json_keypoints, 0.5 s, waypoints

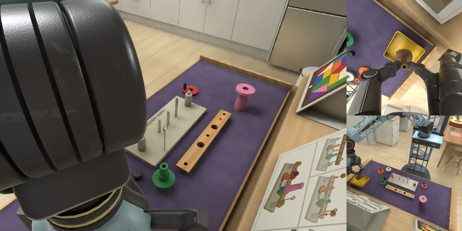R 835 -417 932, 1 -2 -100, 44 -90 2, 12, tips 0 -19 175, 30 102 174, 0 17 177, -30 99 175. Camera 934 -464 1277, -35 67 -65, 87 49 4
{"arm": {"points": [834.3, -414.9, 1052.2, 828.0, -402.3, 931.9, 842.4, -431.5, 932.5], "thumb": [0.0, -19.0, 175.3], "index": [30.3, 101.7, 174.2], "middle": [0.0, 16.8, 177.4], "ring": [-30.3, 99.2, 175.0]}}

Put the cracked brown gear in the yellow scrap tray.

{"arm": {"points": [834.8, -416.0, 1044.6, 832.7, -410.6, 924.3, 841.4, -428.8, 925.0], "thumb": [0.0, -9.2, 170.9], "index": [30.3, 107.6, 169.8], "middle": [0.0, 1.9, 170.7], "ring": [-30.3, 99.0, 175.1]}}
